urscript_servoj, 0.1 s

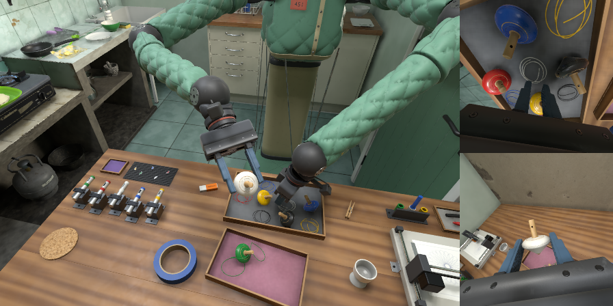R joints 72 42 -73 88 -120 36 25, 1033 -162 299, 73 47 -50, 49 -87 -10, 48. L joints 94 12 -127 75 122 -51 -72, 850 -61 38, -13 -22 -97, 87 -50 0, 20. Torso joints 810. Camera 1385 -135 692, -74 -12 -67, -16 99 -1
servoj([1.2607, 0.7269, -1.2664, 1.5331, -2.0940, 0.6206, 0.4393]) # right
rq_move(143) # right
servoj([1.6393, 0.2076, -2.2108, 1.3089, 2.1225, -0.8830, -1.2646]) # left
rq_move(208) # left
set_torso([0.810])

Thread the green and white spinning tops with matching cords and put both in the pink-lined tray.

servoj([1.2620, 0.7276, -1.2658, 1.5350, -2.0948, 0.6224, 0.4408]) # right
rq_move(166) # right
servoj([1.6266, 0.1983, -2.2183, 1.2986, 2.1206, -0.8693, -1.2653]) # left
rq_move(232) # left
